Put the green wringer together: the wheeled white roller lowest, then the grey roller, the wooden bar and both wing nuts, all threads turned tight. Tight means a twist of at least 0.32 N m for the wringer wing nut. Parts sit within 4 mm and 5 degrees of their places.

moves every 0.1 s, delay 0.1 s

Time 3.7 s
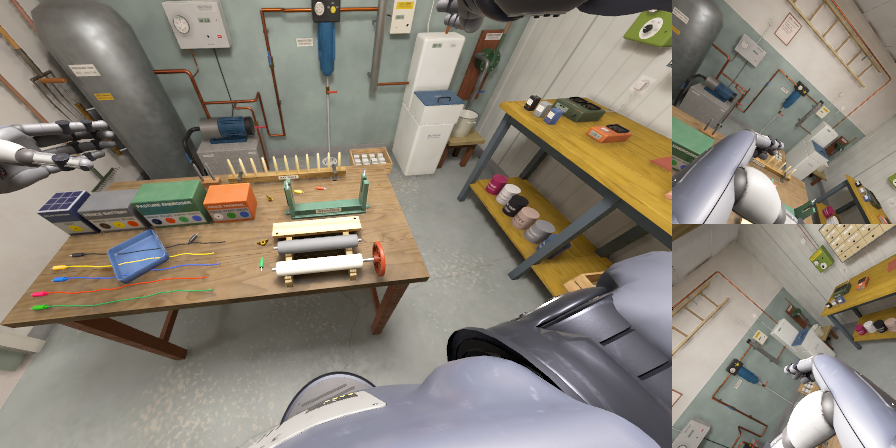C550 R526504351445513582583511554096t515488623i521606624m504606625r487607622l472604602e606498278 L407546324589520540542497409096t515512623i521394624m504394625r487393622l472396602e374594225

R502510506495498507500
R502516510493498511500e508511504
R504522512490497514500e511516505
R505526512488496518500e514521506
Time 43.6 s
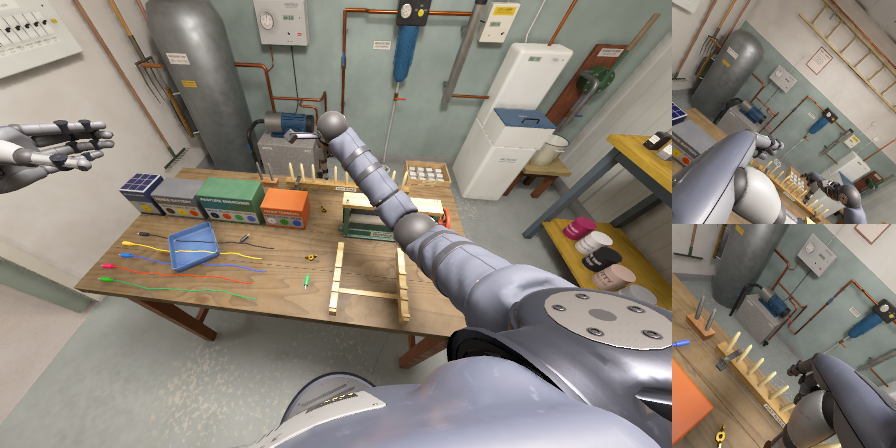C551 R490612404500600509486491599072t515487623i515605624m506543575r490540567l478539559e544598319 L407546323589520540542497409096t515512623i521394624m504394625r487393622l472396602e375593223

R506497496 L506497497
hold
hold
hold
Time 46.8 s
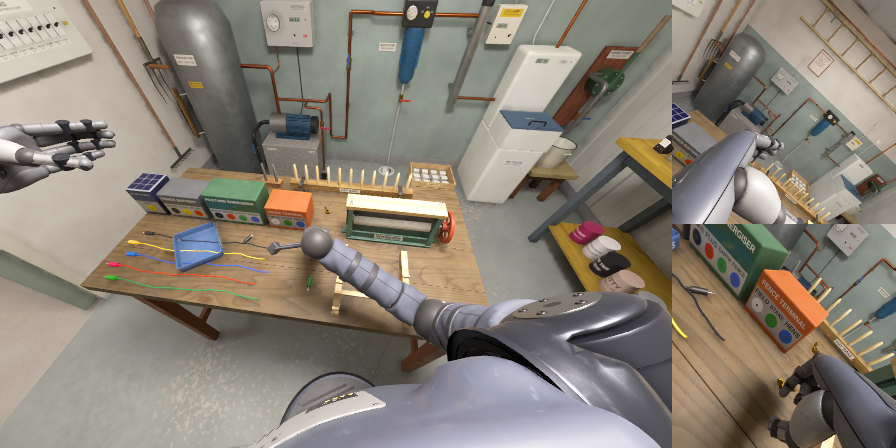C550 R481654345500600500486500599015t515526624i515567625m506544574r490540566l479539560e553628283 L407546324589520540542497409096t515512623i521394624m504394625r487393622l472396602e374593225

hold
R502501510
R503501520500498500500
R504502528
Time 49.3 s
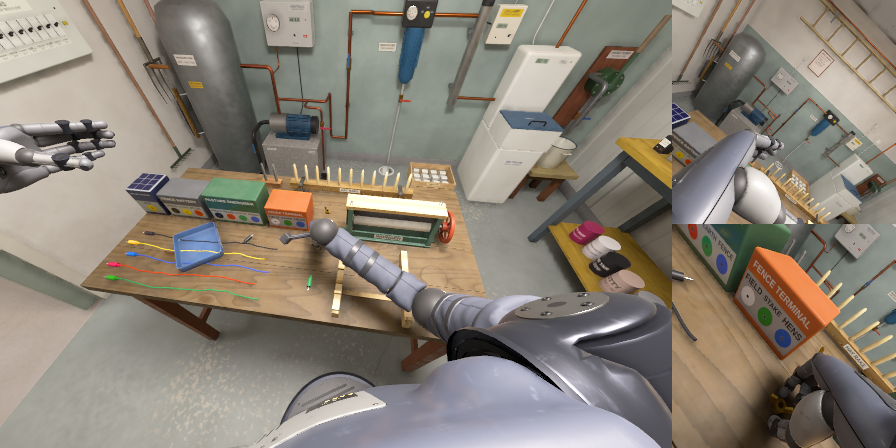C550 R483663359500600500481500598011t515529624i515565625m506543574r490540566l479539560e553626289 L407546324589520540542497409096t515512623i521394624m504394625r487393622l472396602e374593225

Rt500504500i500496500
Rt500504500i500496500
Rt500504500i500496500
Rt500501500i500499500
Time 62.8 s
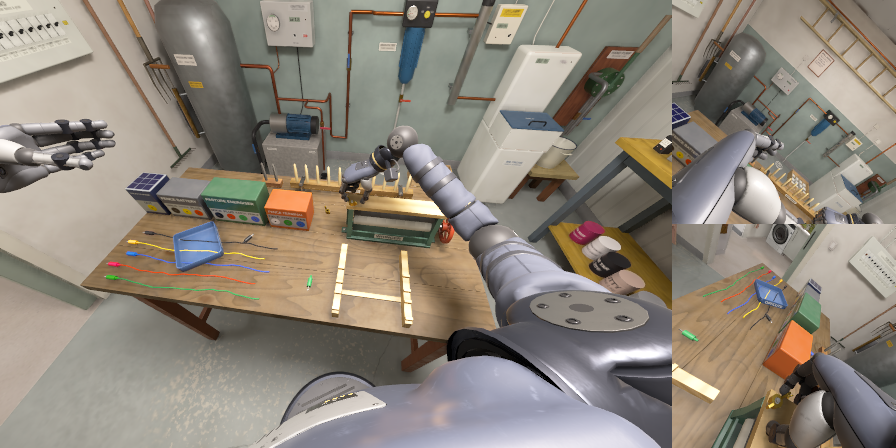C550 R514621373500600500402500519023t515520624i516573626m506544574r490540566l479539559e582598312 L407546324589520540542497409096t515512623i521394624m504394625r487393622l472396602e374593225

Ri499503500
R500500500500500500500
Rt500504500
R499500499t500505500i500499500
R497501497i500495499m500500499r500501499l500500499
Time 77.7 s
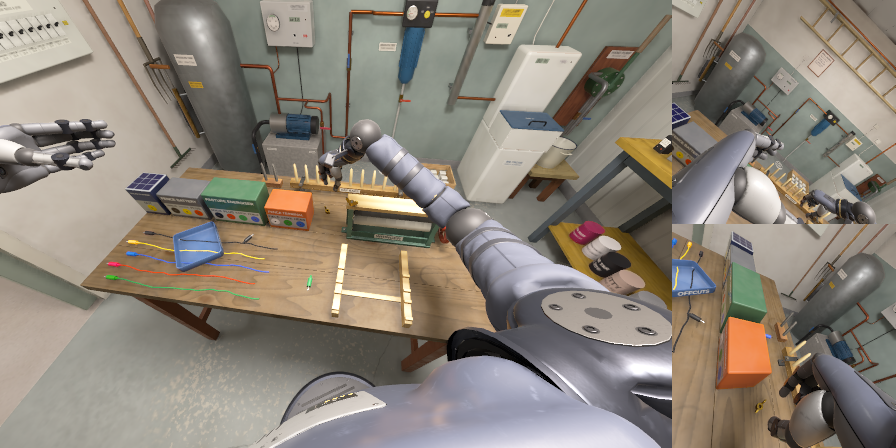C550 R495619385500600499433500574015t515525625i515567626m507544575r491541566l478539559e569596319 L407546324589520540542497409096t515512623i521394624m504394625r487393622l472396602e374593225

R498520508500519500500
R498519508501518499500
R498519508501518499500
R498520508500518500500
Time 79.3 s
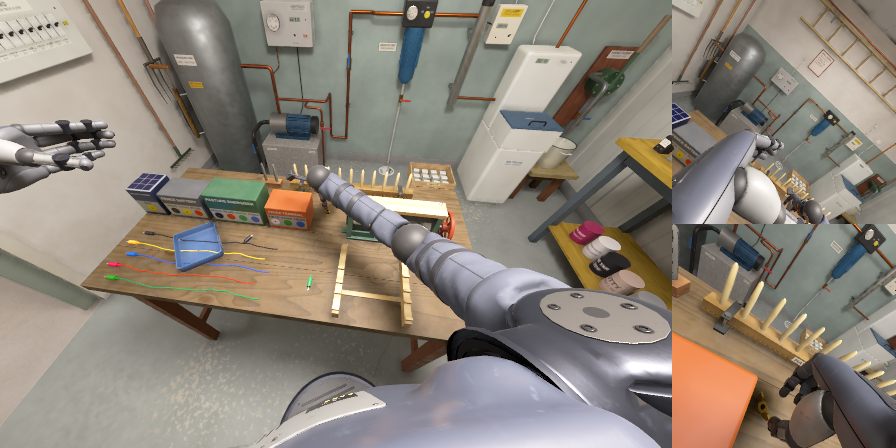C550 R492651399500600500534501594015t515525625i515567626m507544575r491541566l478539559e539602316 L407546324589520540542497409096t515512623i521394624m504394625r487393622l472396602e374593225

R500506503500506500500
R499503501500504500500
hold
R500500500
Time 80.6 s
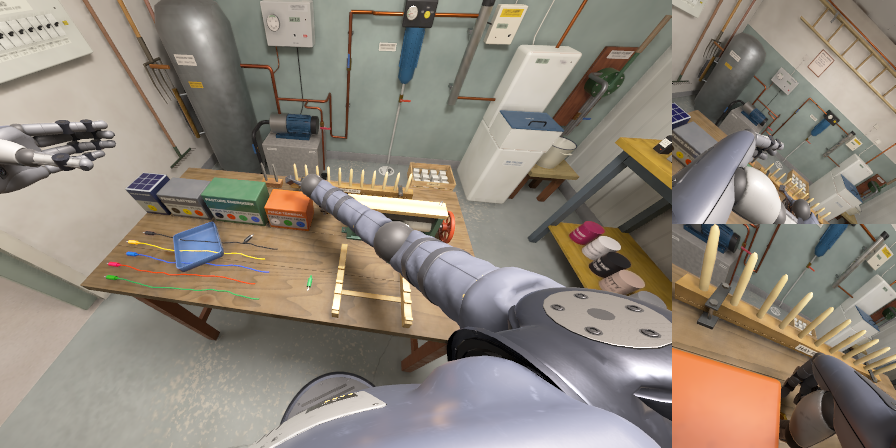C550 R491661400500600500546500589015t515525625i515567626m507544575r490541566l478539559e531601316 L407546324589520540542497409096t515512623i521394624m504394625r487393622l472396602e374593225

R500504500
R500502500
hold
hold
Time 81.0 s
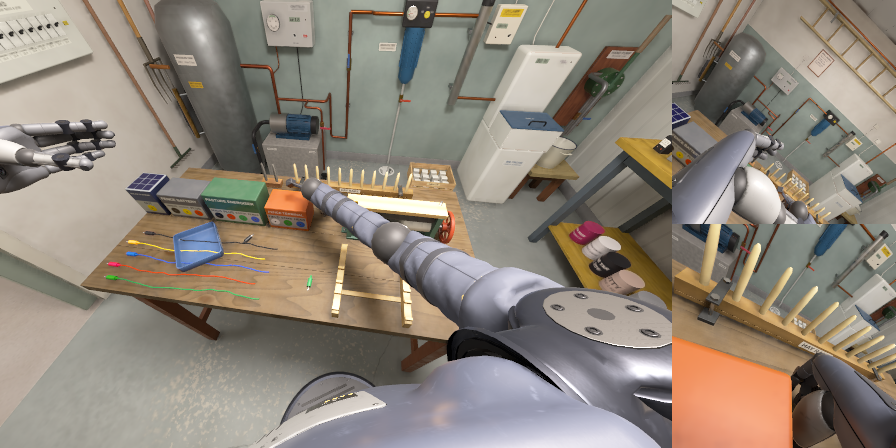C550 R491663400500600500547500588015t515525625i515567626m507544575r490541566l478539559e530601316 L407546324589520540542497409096t515512623i521394624m504394625r487393622l472396602e374594225

Rt500507500i500495500
Rt500508500i500494500
Ri500494500
Rt501506500i501493500
Rt501506500i501493500
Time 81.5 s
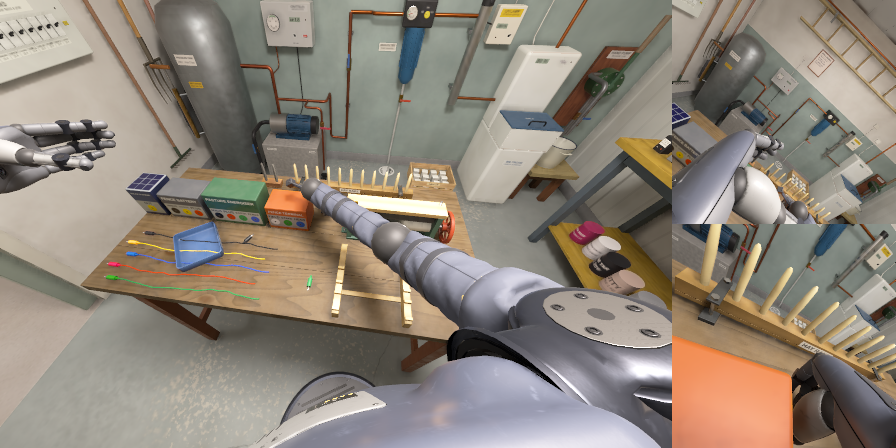C550 R491663400500600500547500589006t515532625i515563626m507544575r490541566l478539559e530601316 L407546324589520540542497409096t515512623i521394624m504394625r487393622l472396602e374594225

Rt501505498i501495498m499500499r500500499
Rt501508497i501492497m500500497r500500497l501500498
hold
Rt501510497i502490497m500500497r499500497l501500497
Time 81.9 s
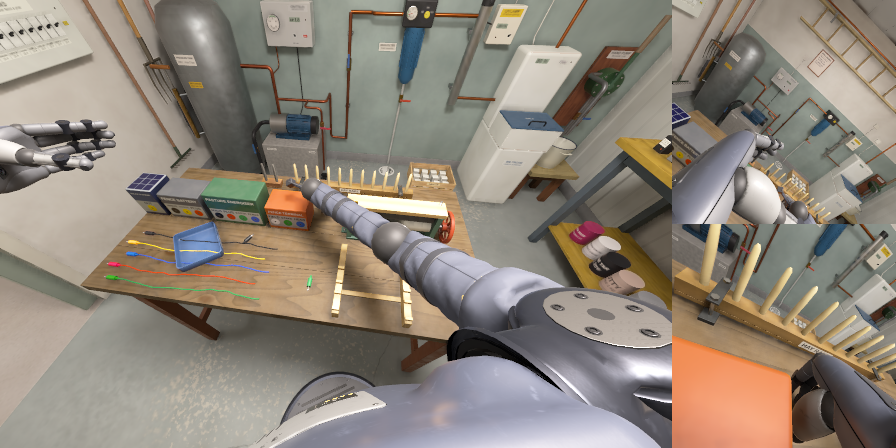C550 R491663400500600500547500588004t515533625i515561626m506544573r491541564l479539558e530601316 L407546324589520540542497409096t515512623i521394624m504394625r487393622l472396602e374594225

Rm500500497r499500497
hold
Rt501509498i501490497m500500497r500500497l500500498
hold
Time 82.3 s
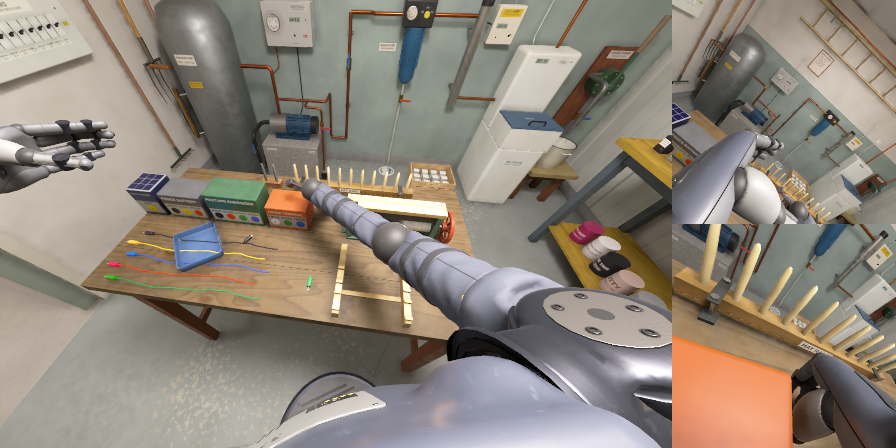C550 R491663400500600500547500588004t515534624i516561626m507544569r490540561l479539556e530601316 L407546324589520540542497409096t515512623i521394624m504394625r487393622l472396602e374594225

R500499500m500500497r500501497l500501498
R500496500
R501490500m500500497l500501498
R505479500500498500500
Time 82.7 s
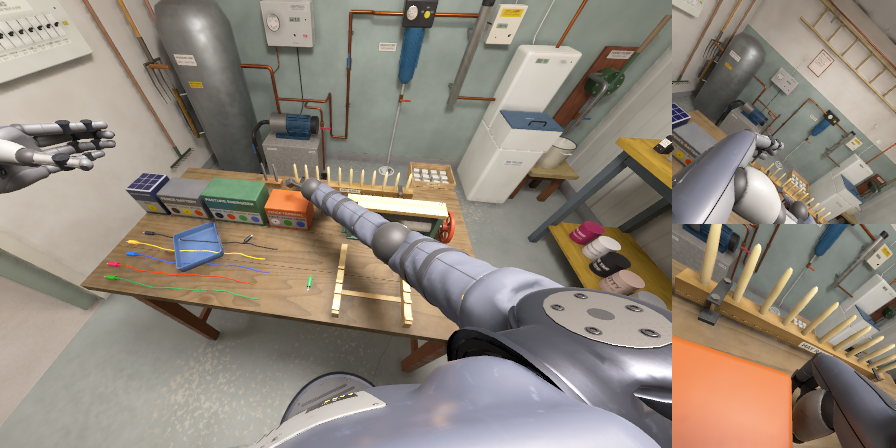C550 R491662400500600500547500589004t515533625i516560626m507544566r490541559l478540553e531601316 L407546324589520540542497409096t515512623i521394624m504394625r487393622l472396602e374593225

R510469500500494500500r500501499l500501499
R518460501499490500500e536502506
R525454501499486500500e543498507
R528451501500484500500e544495507
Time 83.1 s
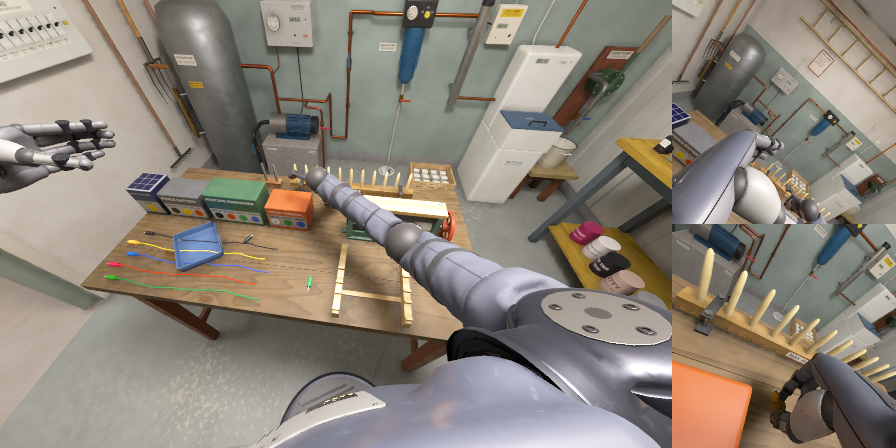C550 R497647400500600500537500593004t515533625i516560626m507544565r490542558l478541552e546602318 L407546324589520540542497409096t515512623i521394624m504394625r487393622l472396602e374593225

R527452501500484500500e540492506
R527452501500485500500e536489506
R527452501500485500500e533486505
R529456499499484500500e533485503
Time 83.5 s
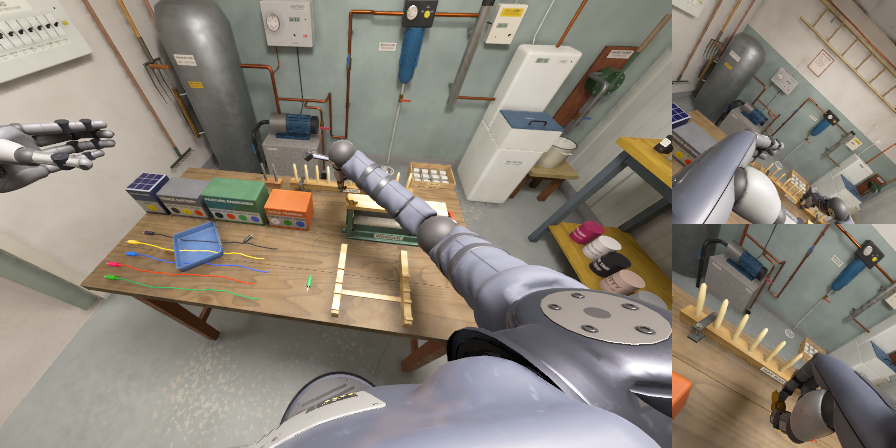C550 R507629401500600501517500599004t515533625i516560626m507544565r490542558l478541552e558599319 L407546324589520540542497409096t515512623i521394624m504394625r487393622l472396602e374593225

R531462497499484500500e534486501
R534469494500485500500
R537477490500485500500
R540486486500484500500
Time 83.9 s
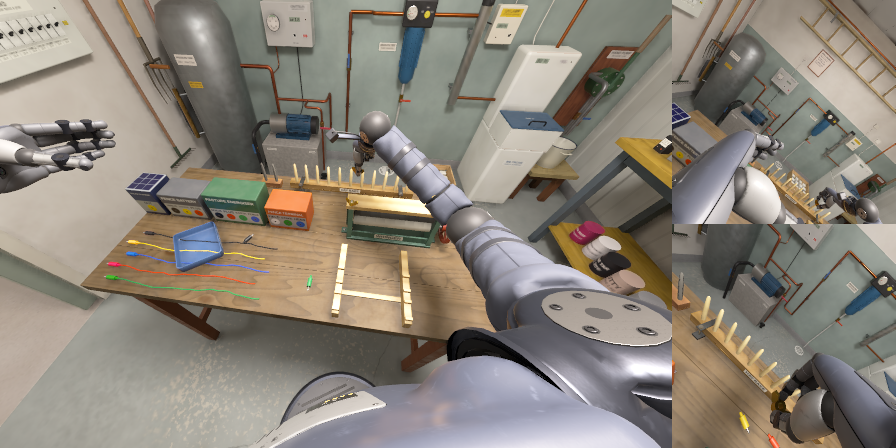C550 R522611398500600500491500600004t515533625i516560626m507544565r490542558l478541552e577593318 L407546324589520540542497409096t515512623i521394624m504394625r487393622l472396602e374593225

R543493483499484500500
R547501480499485500500
R549506478500485501500
R549509476500485501500
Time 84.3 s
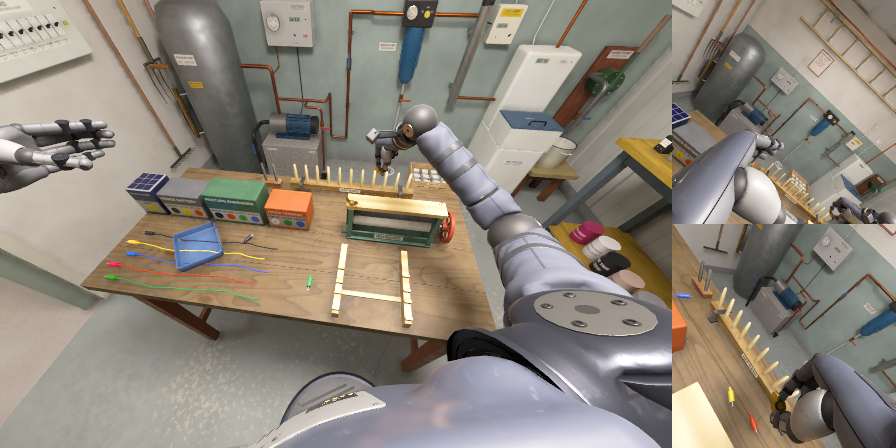C550 R541610391500600500468500595004t515533625i516560626m507544565r490542558l478541552e598590307 L407546324589520540542497409096t515512623i521394624m504394625r487393622l472396602e374593225

R549509476499485500500
R549510476499484500500
R548509476500484500500
R545508478500486500500
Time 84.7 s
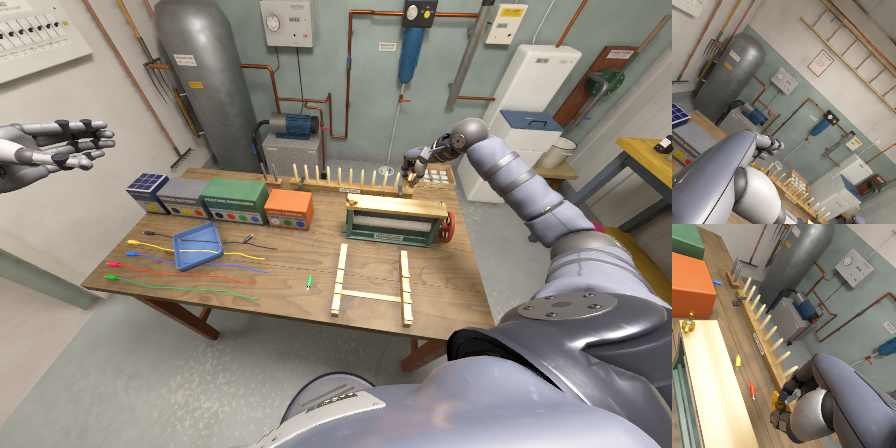C550 R562614380500600500447500585004t515533625i516560626m507544565r490542558l478541552e616581291 L407546324589520540542497409096t515512623i521394624m504394625r487393622l472396602e374593225

R541507480499487500500
R533507484499489500500
R526506487499492500500
R518505491499495500500
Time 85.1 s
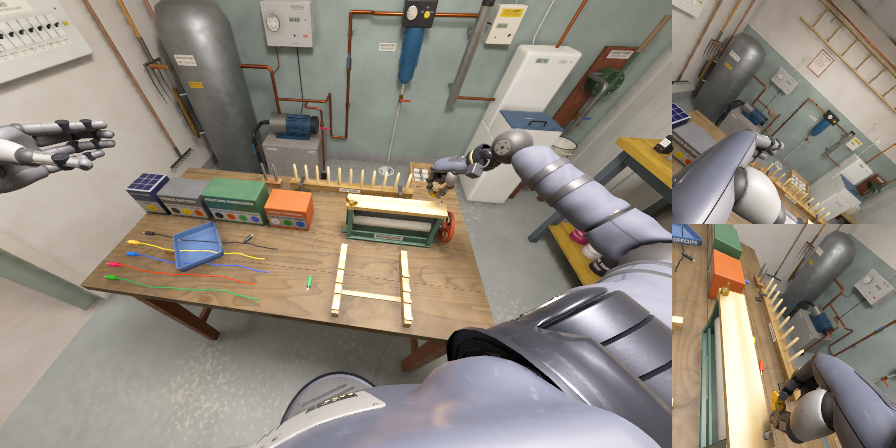C550 R578616372500600501433499574004t515533625i516560626m507544565r490542558l478541552e623576281 L407546324589520540542497409096t515512623i521394624m504394625r487393622l472396602e374593225

R511503494500496499500t502510497m500501500
R504501497500498499500
R501500499
hold
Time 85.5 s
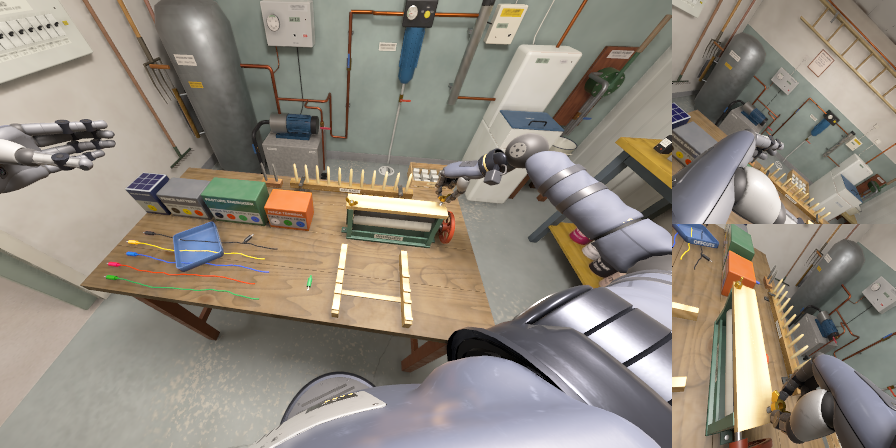C550 R582617370500600500429500571004t515534625i516560626m507545565r490542558l478541552e623578280 L407546324589520540542497409096t515512623i521394624m504394625r487393622l472396602e374593225

hold
R500501500
R500502500
R500503500501500501500
R500503501502500501500
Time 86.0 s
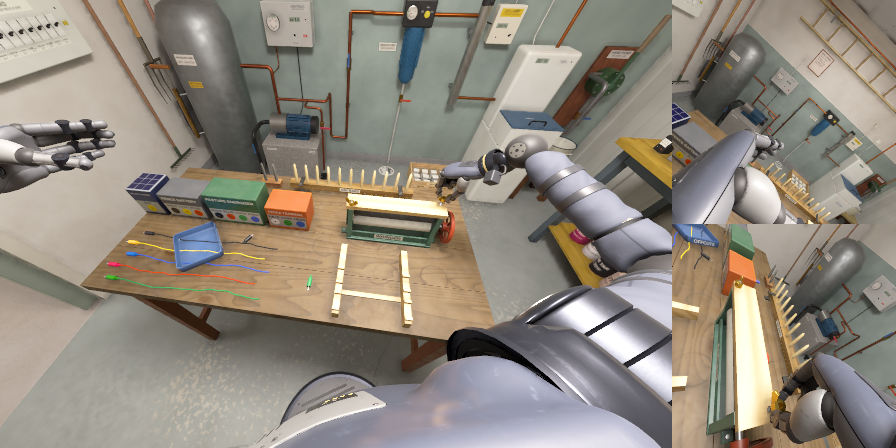C550 R582618370500600500429500571004t515534625i516560626m507545565r490542558l478541552e623578279 L407546324589520540542497409096t515512623i521394624m504394625r487393622l472396602e374593225

R500504500
R500504500
R500504500
R500504500
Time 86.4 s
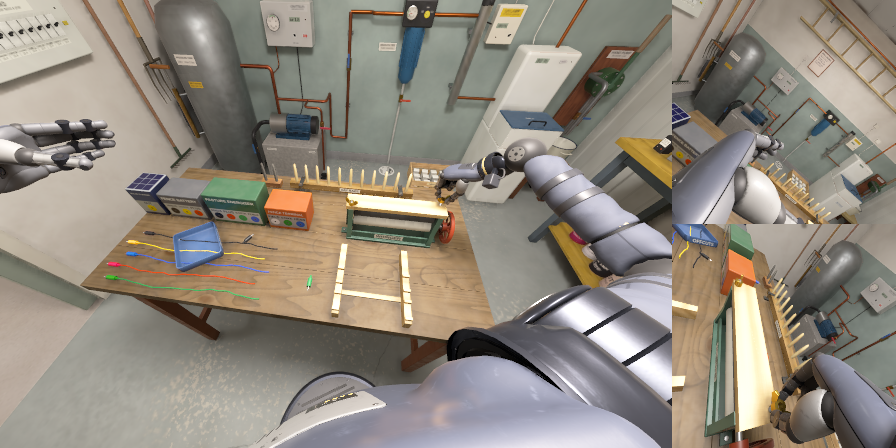C550 R582620371499600502429498571004t515534625i516560626m507545565r490542558l478541552e622580279 L407546324589520540542497409096t515512623i521394624m504394625r487393622l472396602e374593225

R500504500
R500504500
R500504500
hold
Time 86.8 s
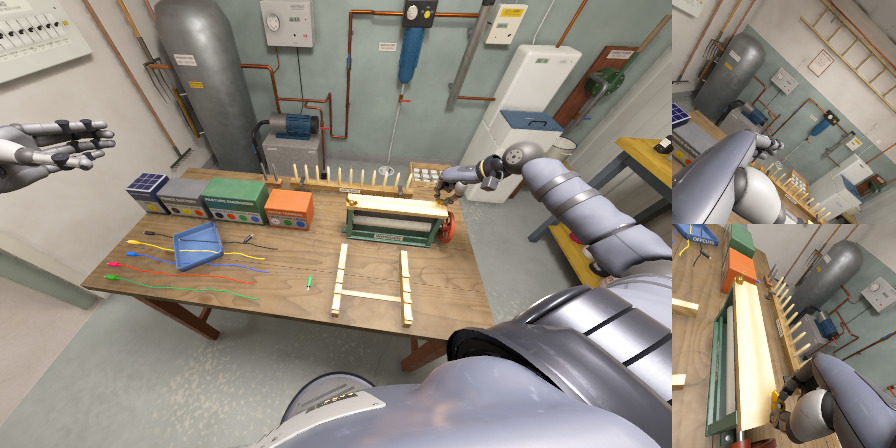C550 R582621371499600502429498571004t515533625i516560626m507545565r490542558l478541552e622580279 L407546324589520540542497409096t515512623i521394624m504394625r487393622l472396602e374593225

hold
hold
R500502500499519500500
R500503499499538500500e498517485
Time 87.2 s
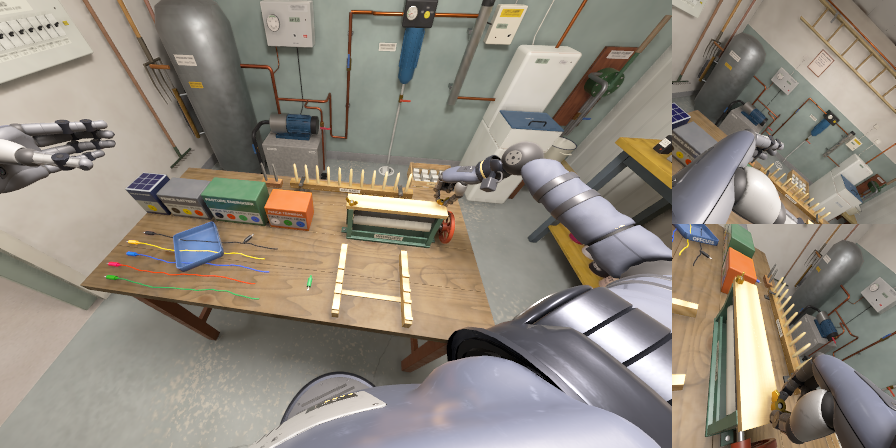C550 R582622371500600501437499578004t515533625i516560626m507545565r490542558l478541552e623580278 L407546324589520540542497409096t515512623i521394624m504394625r487393622l472396602e374593225

R500502499500547501500e493526487
R501502500500549501500
R501502500500549500500
R500502500500550500500t505509498e486516515
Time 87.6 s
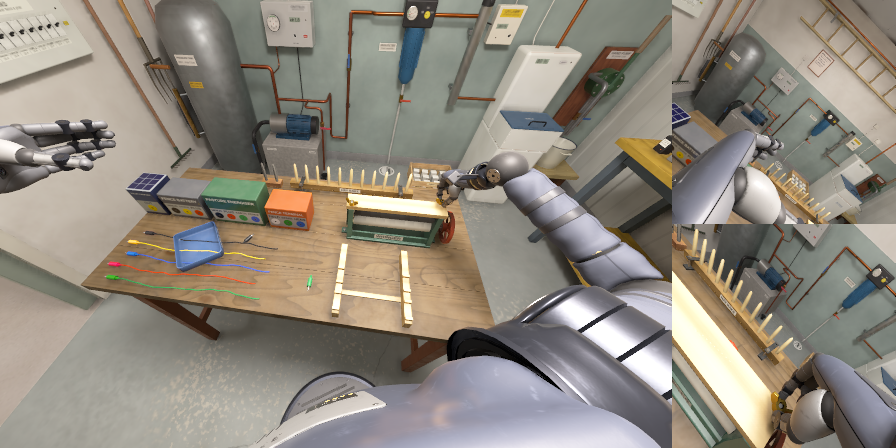C550 R582622370499600501501499600004t513534624i516560626m507545565r490542558l478541552e620588276 L407546324589520540542497409096t515512623i521394624m504394625r487393622l472396602e374593225

R500502500500550501500
R500502499500550501500e478515529
R500502499499550500500
R500502499499549500500
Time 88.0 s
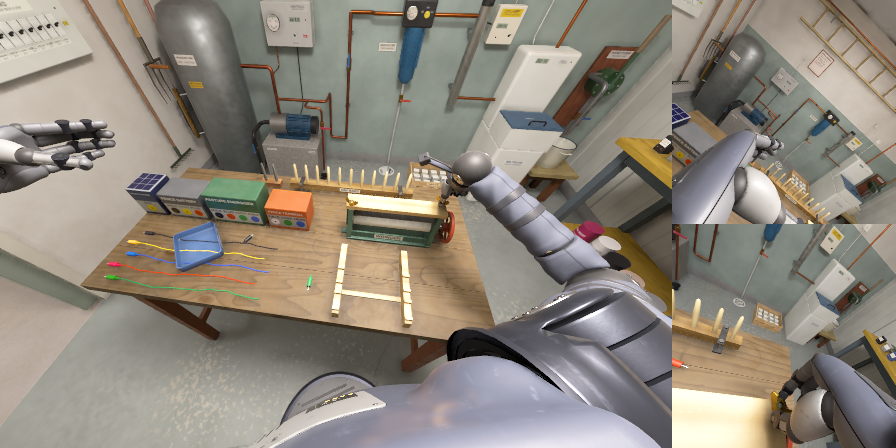C550 R582622370499600502568499574004t515534625i516560626m507545565r490542558l478541552e610595287 L407546324589520540542497409096t515512623i521394624m504394625r487393622l472396602e374593225

R499502499499540500500
R498501500499530500500e486495523
R498501500499524501500e509463524
R499502499500523501500t504508498i501491498e517447524
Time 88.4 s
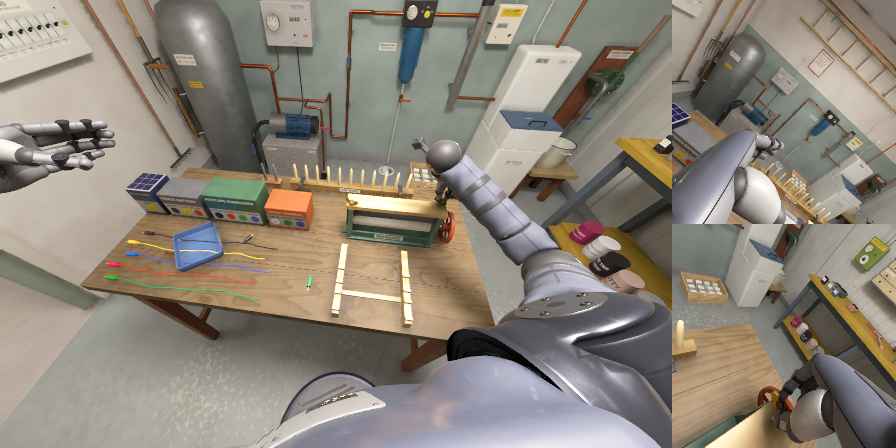C550 R582622371499600502593500537004t514535624i516561626m507545565r490542558l478541552e603598295 L407546324589520540542497409096t515512623i521394624m504394625r487393622l472396602e374593225

R501502498500517500500t502503499i500496499e511461516
R501501499499508500500t500499500i500500499
Rt500498500i500502500
Rt500497500i500503500
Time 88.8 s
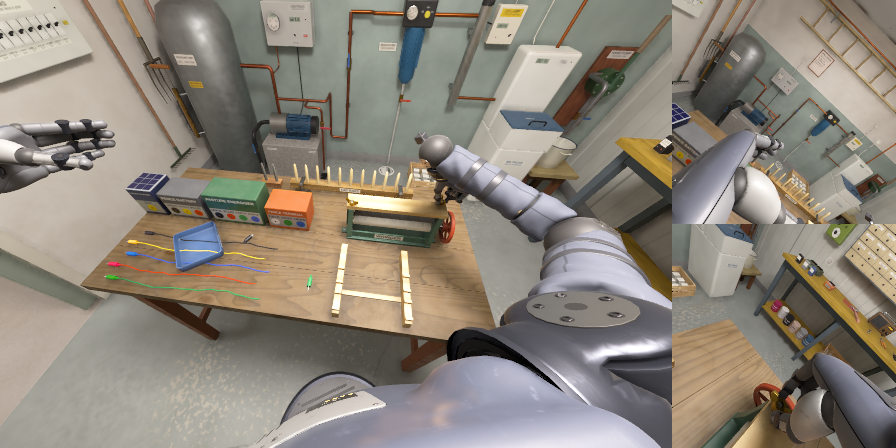C550 R582622370500600502598500518006t514533625i516563626m507545565r490542558l478541552e608582302 L407546324589520540542497409096t515512623i521394624m504394625r487393622l472396602e374593225

Rt500496500i499504500
Rt500491500i499508500m500499503r500500502l500499502
Rt501489500i500509500m500498504r500500504l500499504
Rm500500503r500499503
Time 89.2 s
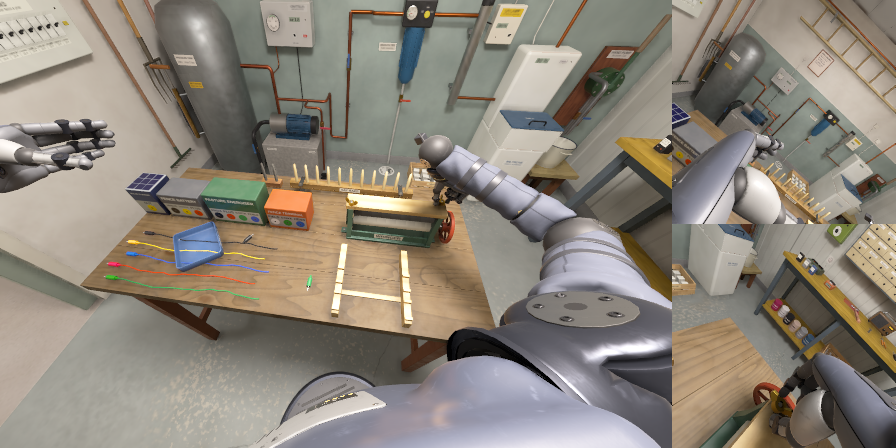C550 R582622370499600502598500519018t514525625i515571626m507544567r490542560l478540554e607583302 L407546324589520540542497409096t515512623i521394624m504394625r487393622l472396602e374593225

R500500500m500500506r500500502l500500503
Rr500500502
Rm500500505r500500502l500500502
Rr500500502
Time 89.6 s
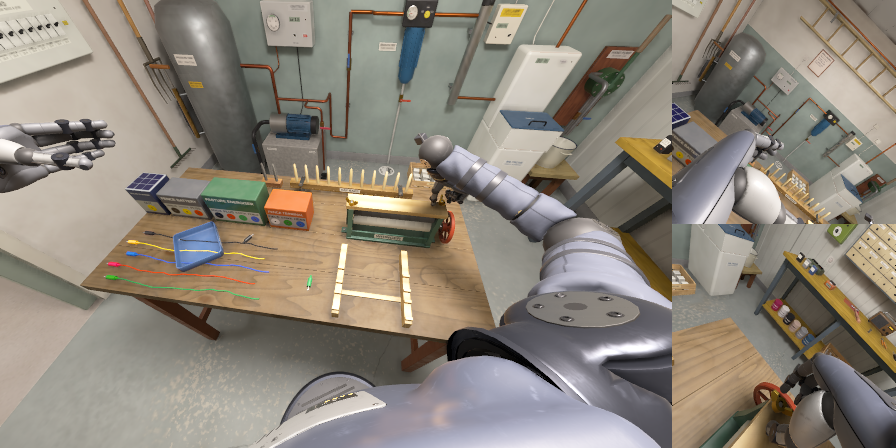C550 R582622370499600502598500519023t515520625i516574626m507544573r490542562l478540557e607583302 L407546324589520540542497409096t515512623i521394624m504394625r487393622l472396602e374593225

Rr500500502l501500501
hold
Rl501499501
Rr500499501
hold
R503498495499500500500r500499501l500499501e505493498
R505495488e511486495
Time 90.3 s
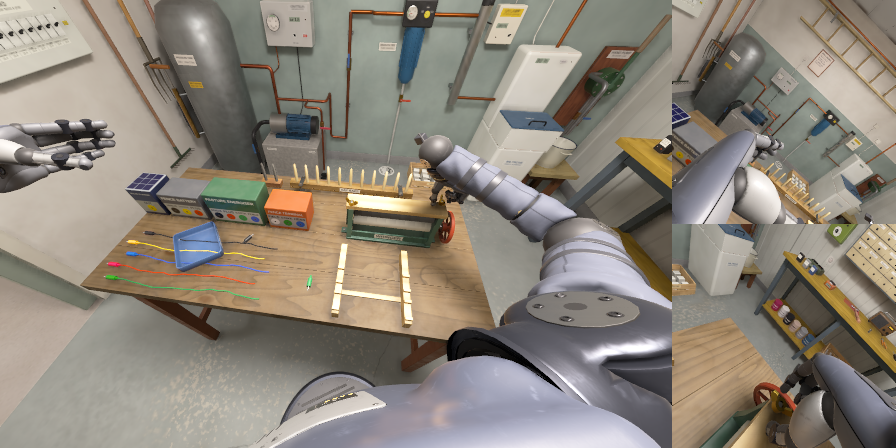C550 R582622370499600501598500519024t515520625i516574626m507544574r490541565l479539559e607583302 L407546324589520540542497409096t515512623i521394624m504394625r487393622l472396602e374593225

R498494480499495499500e514485492
R485497474499489499500e512489491
R473500479499485500500e505498495
R467500491500484501500
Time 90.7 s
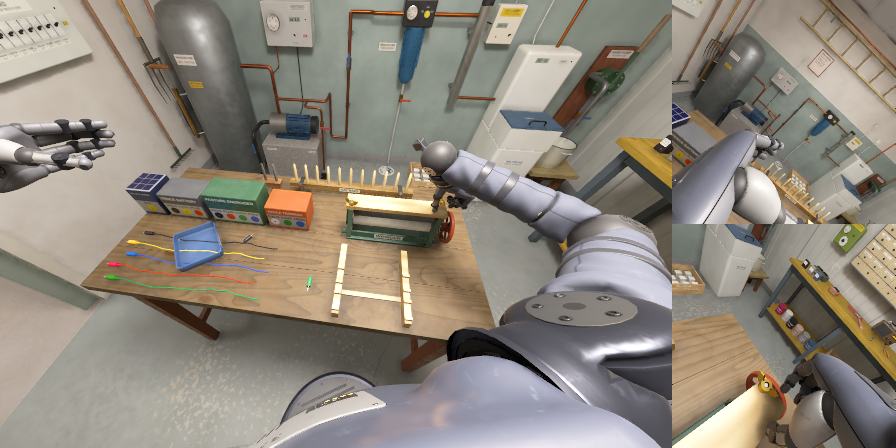C550 R577620361500600500595500532024t515520625i516574626m507544574r490540566l478539560e612577299 L407546324589520540542497409096t515512623i521394624m504394625r487393622l472396602e374593225

R474501507500484500500
R487500521500484500500
R501500525499484500500
R511500521500484500500
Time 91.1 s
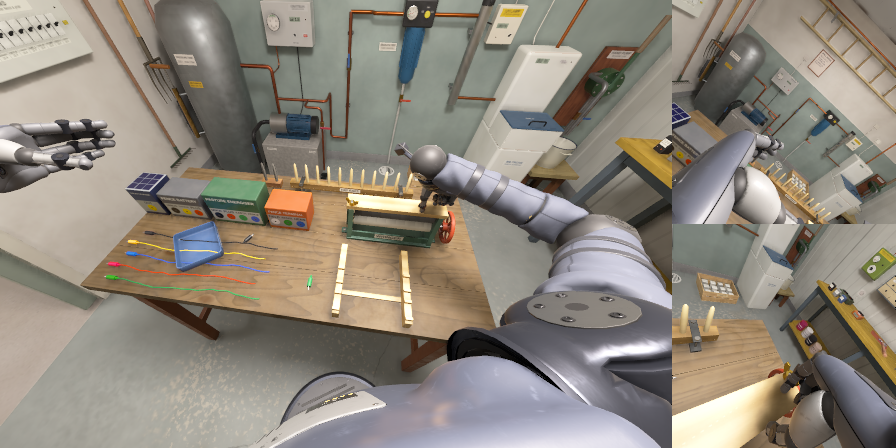C550 R570620366500600500586500551024t515520625i516574626m507544574r490540566l478539560e610579301 L407546324589520540542497409096t515512623i521394624m504394625r487393622l472396602e374593225

R519500513500484500500
R524500506500484501500
R525500497501484501500
R523500488501484500500i499502500
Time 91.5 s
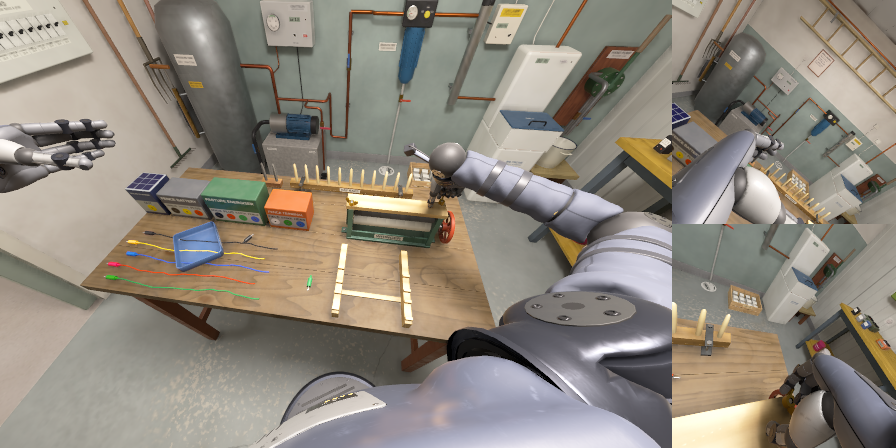C550 R579621370500600500569500572023t515520625i516571626m507544574r490540566l478539560e619569294 L407546324589520540542497409096t515512623i521394624m504394625r487393622l472396602e374593225

R516500480500484500500
R508500475500485500500
R497500475500485500500i498501499
R488500479500484500500
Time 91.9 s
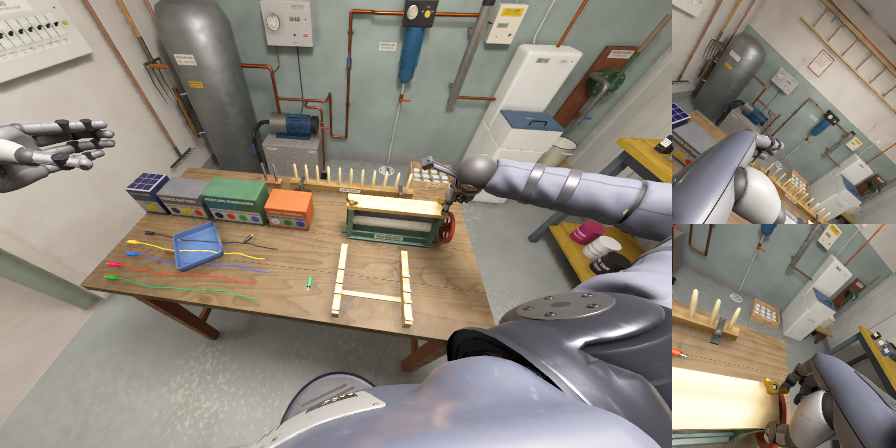C550 R582621362500600501550499587026t515520625i515578626m507544574r490540566l478539560e625551284 L407546324589520540542497409096t515512623i521394624m504394625r487393622l472396602e374593225

R483500489499484500500i499495499
R482500500499484501500i501492499
R486500510500484501500i501491500
R492500518500483501500i502492500
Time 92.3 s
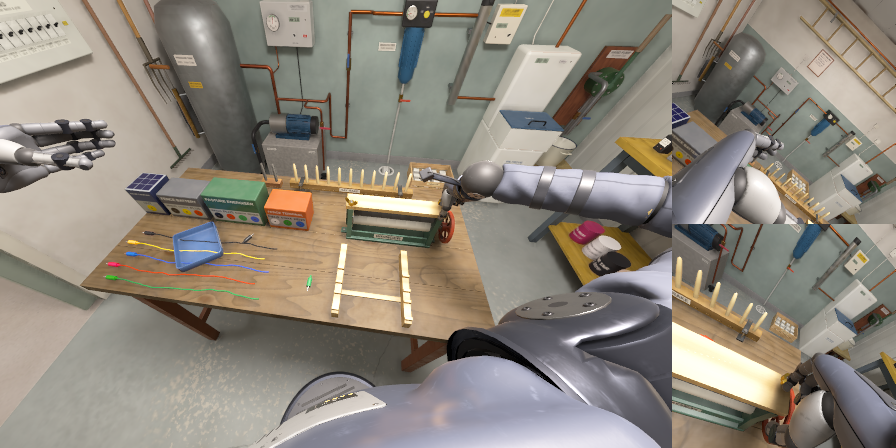C550 R577621361501600500529500596025t515520625i514575625m507544574r490540566l478539560e625549283 L407546324589520540542497409096t515512623i521394624m504394625r487393622l472396602e373593225

R499501521500483501500i501494500
R509502521500483500500i501500500 L498501501
R521502513500484500500i500504501
R527501504500484500500i500506501
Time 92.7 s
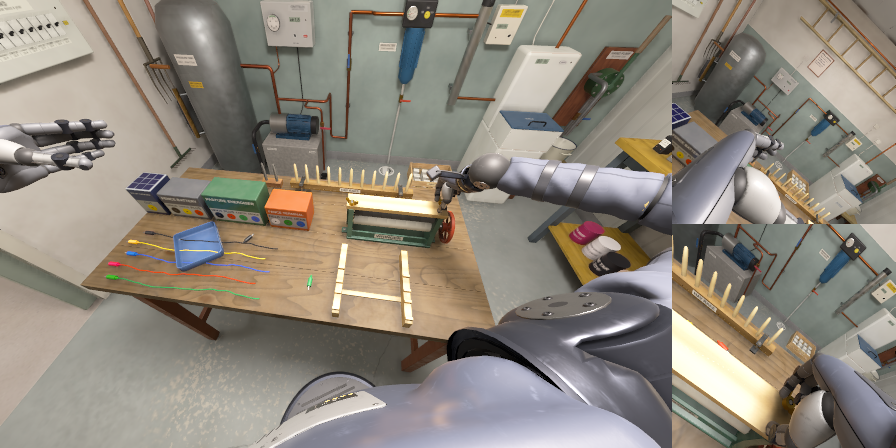C550 R580621368500600500504500600020t515520625i516567625m507544574r490540566l478539560e626547282 L407546324589520540542497409096t515512623i521394624m504394625r487393622l472396602e374593225

R526500492500484500500i499506501
R523501483500485500500i499506500
R515501478500485500500i499503500 L501499500
R505501477499485500500
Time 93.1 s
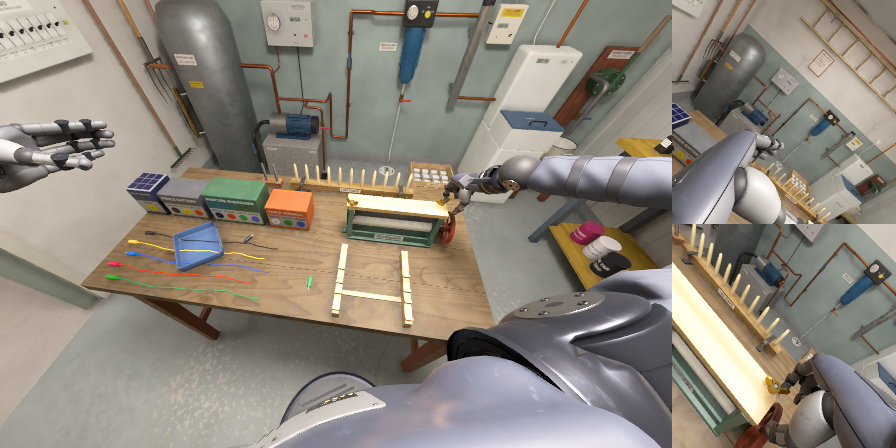C550 R588621364500600501483499599026t515520625i516578626m507544574r490540566l478539560e626536278 L407546324589520540542497409096t515512623i521394624m504394625r487393622l472396602e374593225

R494501483499485500500i499494499 L501500500
R485501490499484500500i500491499 L500500499
R481501500499483500500i502490499
R481501509499483500500i502491500
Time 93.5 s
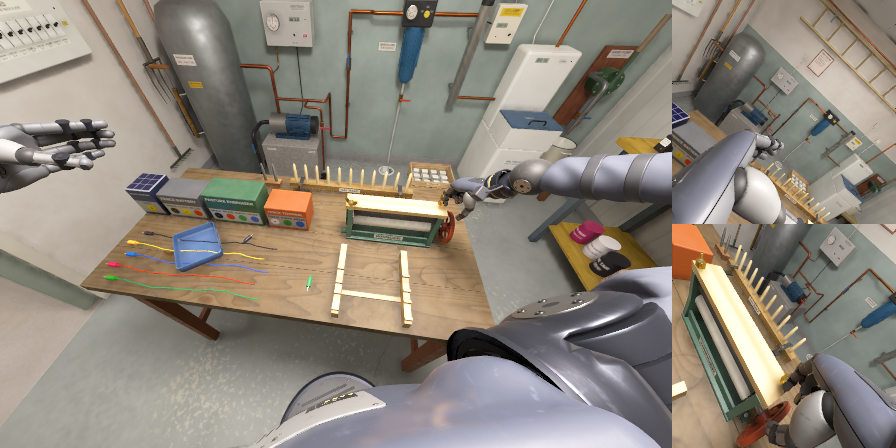C550 R584621360501600501458500591025t515520625i514575625m507544574r490540566l478539560e625531277 L407546324589520540542497409096t515512623i521394624m504394625r487393622l472396602e373593225

R486501517499483501500
R495501522499483501500
R506502523499483500500i500505501 L499501501
R517502519500484500500i499508502
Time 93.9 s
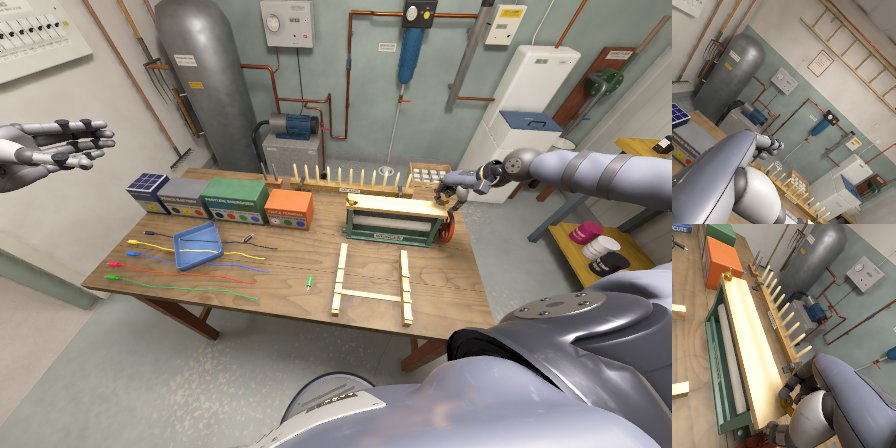C550 R583621368500600500437500578019t515520625i517564624m507544574r490540566l478539560e627545282 L407546324589520540542497409096t515512623i521394624m504394625r487393622l472396602e374593225

R525503510500484500500i498510502 L502500502
R528503499499484500500i498509501
R522501490499484500500i498504500
R514500483500484500500i499500499
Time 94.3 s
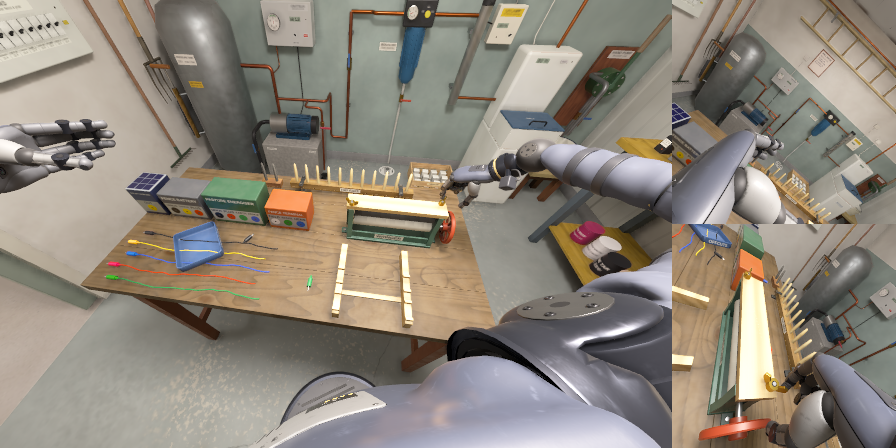C550 R592621369500600500421500561027t515520625i515579626m507544574r490540566l478539560e626548282 L407546324589520540542497409096t515512623i521394624m504394625r487393622l472396602e374593224

R503500481500484500500i500496499
R493500482499483500500i501493499
R483501489498483500500i502492500
R477501497498483500500i502492500
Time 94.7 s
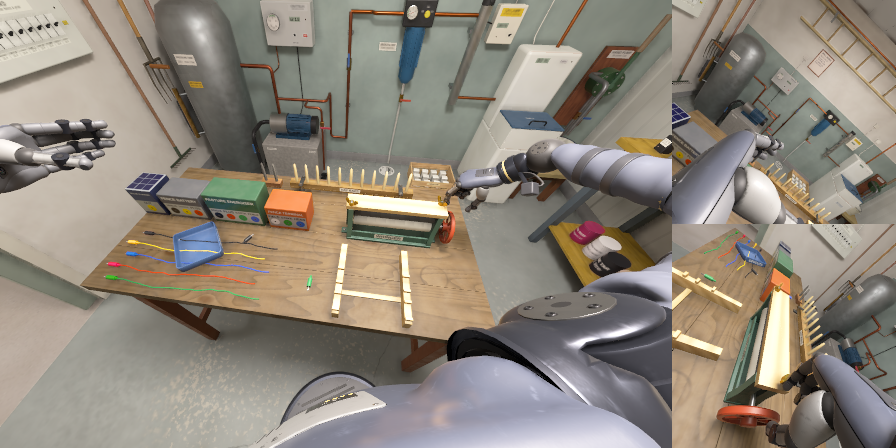C550 R590621364500600501409500541025t515520625i514575625m507544574r490540566l478539560e626548282 L407546324589520540542497409096t515512623i521394624m504394625r487393622l472396602e374593225

R478502506499483500500i502495500
R483501517499483500500
R492501524499483500500i500504501
R502502526499483500500i499506501
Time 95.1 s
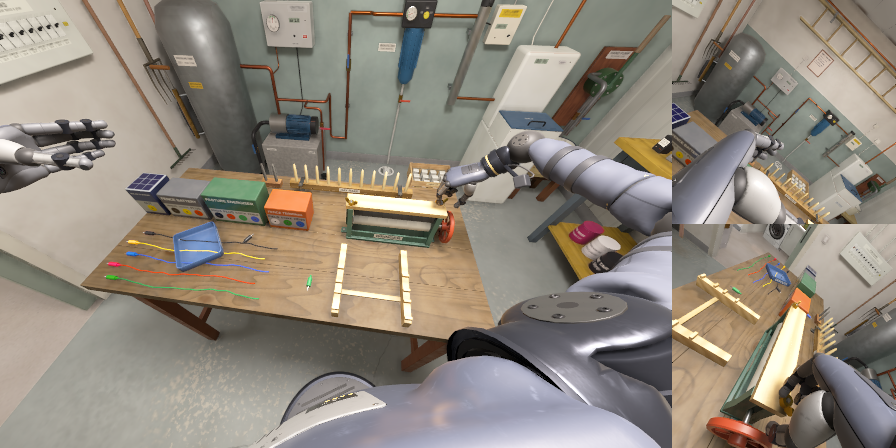C550 R584621370499600501401499517021t515520625i517567625m507544574r490540566l478539560e620565293 L407546324589520540542497409096t515512623i521394624m504394625r487393622l472396602e374593225

R513502522500484499500i498506501
R520502515499484499500i498504500
R522501504499484499500
R519500494499484499500i499497500
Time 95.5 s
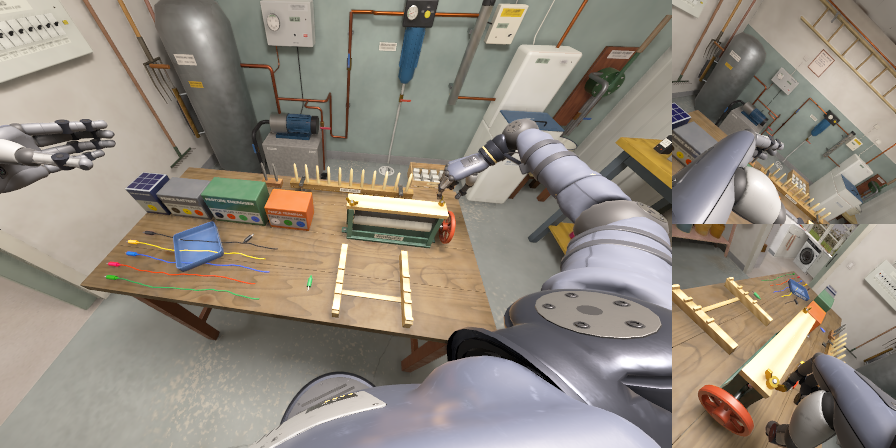C550 R591622375499600500400499493026t515520625i515579626m507544574r490540566l478539560e611572303 L407546324589520540542497409096t515512623i521394624m504394625r487393622l472396602e374593224

R512500486500484499500
R503500482500484500500i501493500
R493500482499484500500i502493499
R484501485499483499500i502494499
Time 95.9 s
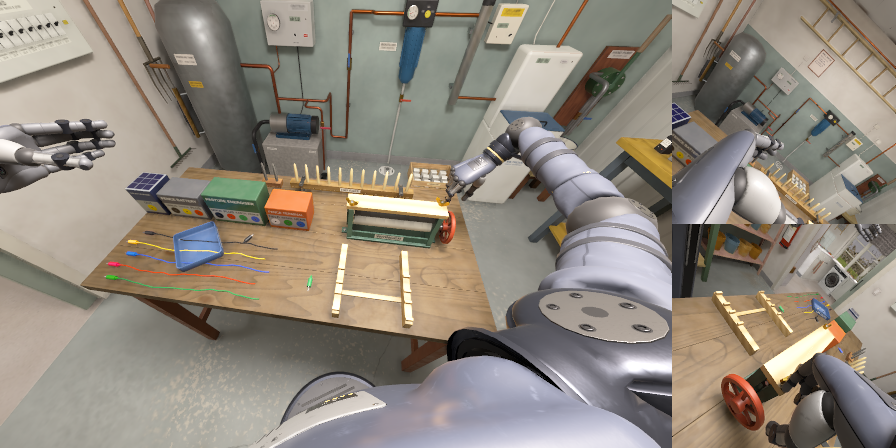C550 R593621371499600501404500473024t515520625i514574626m507544574r490540566l478539560e611571303 L407546324589520540542497409096t515512623i521394624m504394625r487393622l472396602e374593224

R477501495501483500500
R474501505504483502500
R479500511505486503500i500504501
R487500512504490502500i499505501
